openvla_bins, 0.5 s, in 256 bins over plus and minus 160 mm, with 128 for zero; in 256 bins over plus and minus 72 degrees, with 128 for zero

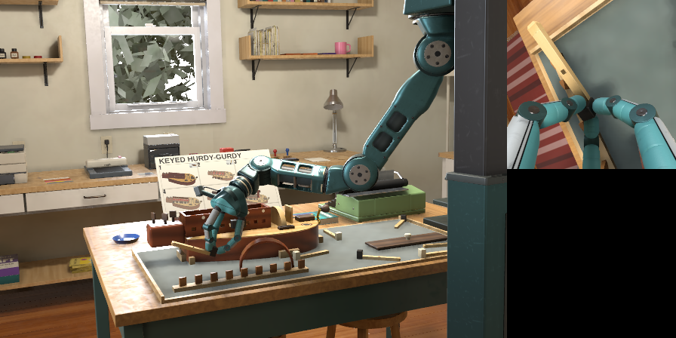R -101 199 1496, -35 93 -9, 57 29 77, 12, tips 0 -17 152, 9 5 151, -13 8 151. Base. Camera 503, -3 -99 -14

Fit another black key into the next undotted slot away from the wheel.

127 109 125 163 69 155 0 127 128 128 127 127 126 127 128 128 128 128 128
